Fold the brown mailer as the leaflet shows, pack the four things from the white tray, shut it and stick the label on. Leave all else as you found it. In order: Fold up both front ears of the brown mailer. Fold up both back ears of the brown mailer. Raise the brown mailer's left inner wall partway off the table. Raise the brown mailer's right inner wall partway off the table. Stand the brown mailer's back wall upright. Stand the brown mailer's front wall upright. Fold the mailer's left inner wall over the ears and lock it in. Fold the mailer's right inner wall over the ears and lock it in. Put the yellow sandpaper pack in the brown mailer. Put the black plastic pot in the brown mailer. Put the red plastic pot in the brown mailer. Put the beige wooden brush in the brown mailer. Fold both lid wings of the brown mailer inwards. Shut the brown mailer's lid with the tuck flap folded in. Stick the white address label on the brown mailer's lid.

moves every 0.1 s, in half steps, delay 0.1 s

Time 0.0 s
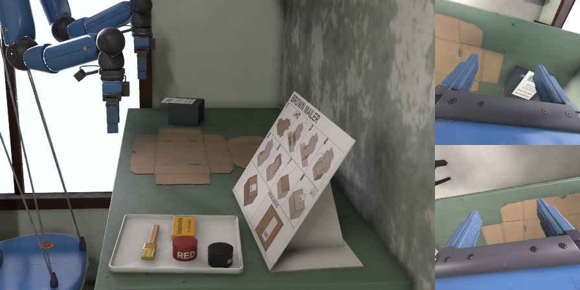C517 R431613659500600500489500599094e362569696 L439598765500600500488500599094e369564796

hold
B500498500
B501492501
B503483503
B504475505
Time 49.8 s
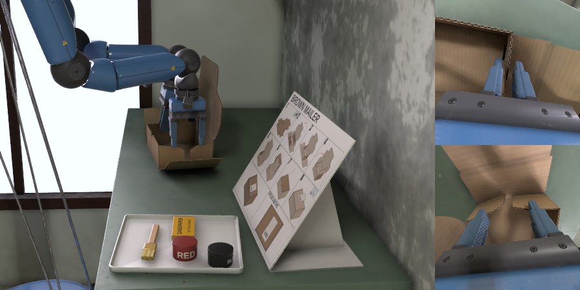C517 R482627665502600500403502475069e412566625 L460627723483599496476500597020e390566719

L500454575501500486500
L493484595500500491500
L488498602498500492500
L484502604498500492500
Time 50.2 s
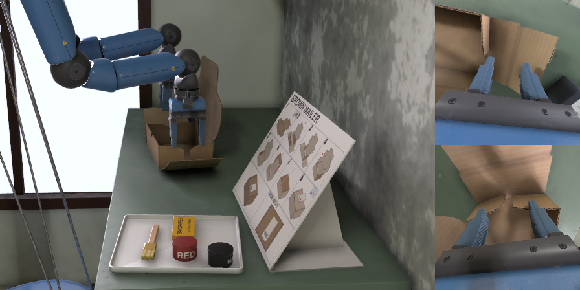C517 R482627665502600500403502475069e412566625 L459618740495600495475503597045e386567723

L483504603498500492500
L487512596499500494500
L490538581500500496500
L494568560500500496500
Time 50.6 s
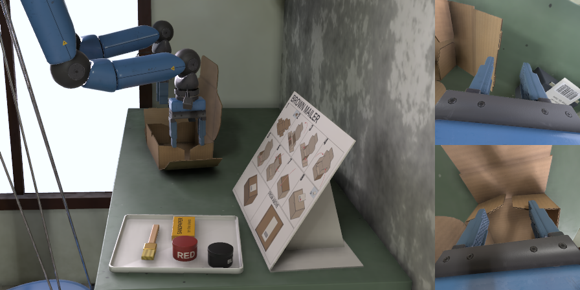C517 R482627665502600500403502475069e412566625 L456619759500600493476506597045e385567728

L497592531
L500592509
L504556491500500500500
L508512477495500498500
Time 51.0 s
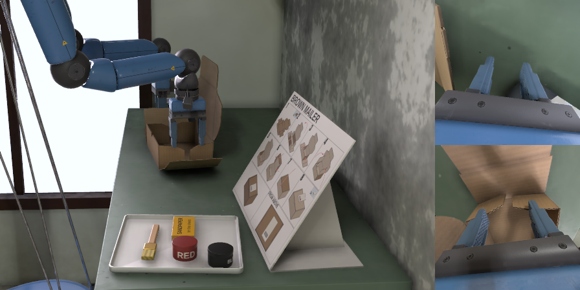C517 R482627665502600500403502475069e412566625 L455638768502600493476508597045e387566731

L512470464486500496500
L513444454481500494500
L517438447474500494500
L517444443469500494500
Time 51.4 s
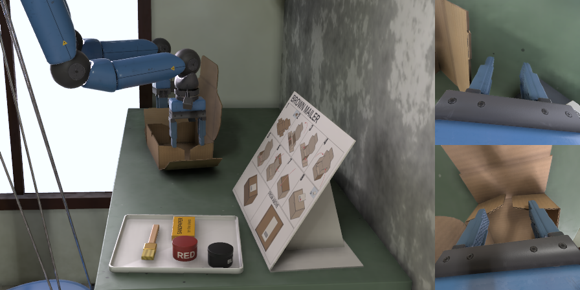C517 R482627665502600500403502475069e412566625 L457630759505598482476519595045e385566730

L518458438471500493500
L520472432474500494500
L521480427475500496500
L523484426477500496500
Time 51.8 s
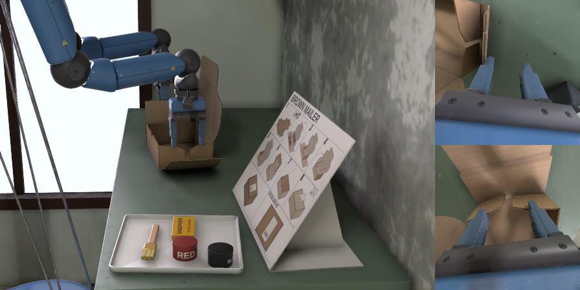C517 R482627665502600500403502475069e412566625 L460621745510592462478540589045e385567729

L522492424486500496500
L521498427
L521506434
L517516443
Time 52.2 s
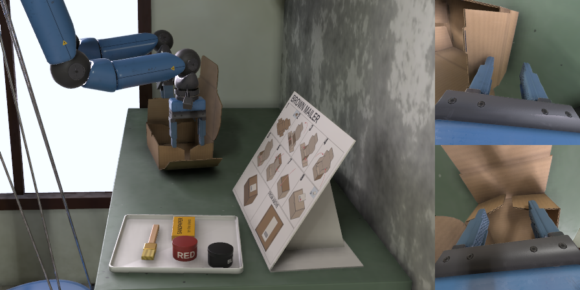C517 R482627665502600500403502475069e412566625 L465619729512588454479547586045e384567725

L514526456
L511530466501500502500
L508532477505500502500
L507532483514500504500
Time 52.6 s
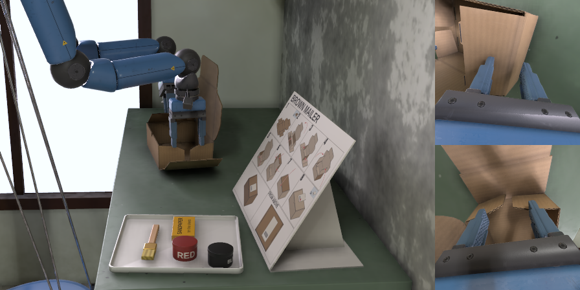C517 R482627665502600500403502475069e412566625 L467624720512589455478546586045e384567723

L505536488527500508500
L504538495540500510500
L504540500545500512500
L504540503542500511500
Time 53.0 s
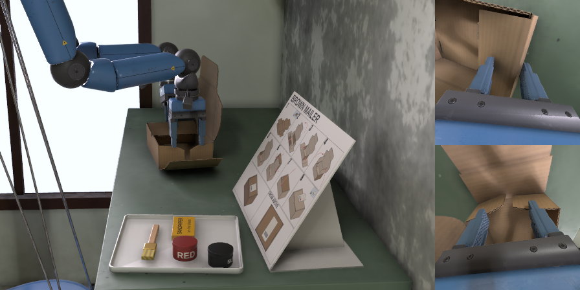C517 R482627665502600500403502475069e412566625 L467632718506597477476524594046e386567719

L500538504538500511500
L500534509533500510460
L498524522526500506460
L493516529519500506460
